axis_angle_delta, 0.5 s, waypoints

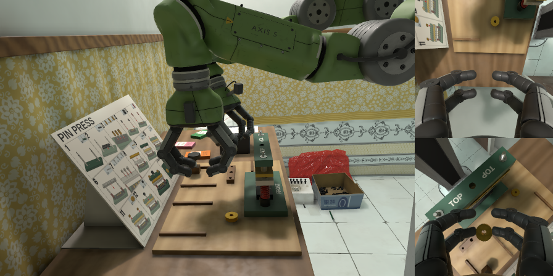R 434 -28 148, -33 31 -89, 67 74 1, 23, tips 18 -20 131, 18 20 130, -18 21 131, -18 -21 131. L 485 256 195, 0 0 -100, -100 0 0, 24, tips 19 20 130, 18 -20 131, -18 -20 131, -18 20 131. Base. Camera 393 753 420, 14 -94 -31, -99 -12 -9

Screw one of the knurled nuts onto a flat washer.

right position: -6.4 -2.8 3.3; rotation: 0.02 0.04 -1.00 30.2; gripper: 2.4; thumb: 0.0 0.0 0.0; index: 0.0 0.0 0.0; middle: 0.0 -0.5 -0.2; ring: 0.0 0.5 -0.2
left position: -0.1 -0.1 0.1; rotation: 0.76 -0.65 -0.01 0.2; gripper: 2.4; thumb: 0.0 0.0 0.0; index: 0.0 0.0 0.0; middle: 0.0 0.0 0.0; ring: 0.0 0.0 0.0
base: 0.0 0.0 0.0
